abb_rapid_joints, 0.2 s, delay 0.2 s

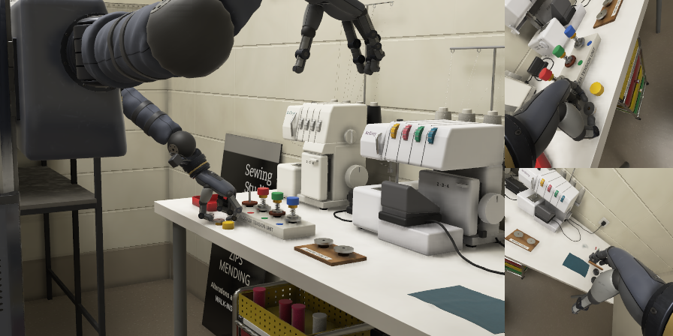R joints 93 91 -52 129 92 -92 39, 380 -362 1138, 0 0 -100, 100 0 0, 96, tips 15 -12 123, 21 106 124, 4 106 125, -13 107 122, -28 104 102. L joints 78 70 -118 110 51 -20 25, 452 277 744, 0 0 -100, -79 62 0, 20, tips 17 -22 107, 17 -71 108, 6 -45 65, -10 -42 57, -22 -41 52. Torso joints 657. Base. Camera -169 -1252 1134, 42 90 -15, 91 -42 1
T_ROB_R: MoveAbsJ [92.6,90.9,-52.4,129.4,92.4,-92.2,38.7], vmax, fine, tool0;
T_ROB_R: g_MoveTo 96.0;
T_ROB_R: Set_thumb [14.9,-12.0,123.1];
T_ROB_R: Set_index [21.1,105.7,124.2];
T_ROB_R: Set_middle [3.9,106.3,125.3];
T_ROB_R: Set_ring [-12.5,106.7,121.6];
T_ROB_R: Set_little [-28.1,104.4,102.2];
T_ROB_L: MoveAbsJ [77.6,69.6,-117.8,110.2,51.2,-19.5,25.1], vmax, fine, tool0;
T_ROB_L: g_MoveTo 20.3;
T_ROB_L: Set_thumb [16.7,-22.4,106.6];
T_ROB_L: Set_index [16.8,-70.6,107.6];
T_ROB_L: Set_middle [6.4,-44.8,64.8];
T_ROB_L: Set_ring [-10.2,-42.0,57.1];
T_ROB_L: Set_little [-22.0,-40.6,52.1];
Set_torso [657.4];
Set_base [0.0,0.0,0.0];

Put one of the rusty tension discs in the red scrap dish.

T_ROB_R: MoveAbsJ [92.6,91.0,-52.4,129.4,92.4,-92.1,38.7], vmax, fine, tool0;
T_ROB_L: MoveAbsJ [79.6,70.5,-118.2,111.6,53.4,-20.7,23.5], vmax, fine, tool0;
T_ROB_L: g_MoveTo 20.7;
T_ROB_L: Set_thumb [16.6,-22.1,106.6];
T_ROB_L: Set_index [16.6,-71.8,107.5];
T_ROB_L: Set_middle [6.4,-43.6,73.4];
T_ROB_L: Set_ring [-10.2,-40.4,62.1];
T_ROB_L: Set_little [-21.0,-39.0,56.5];
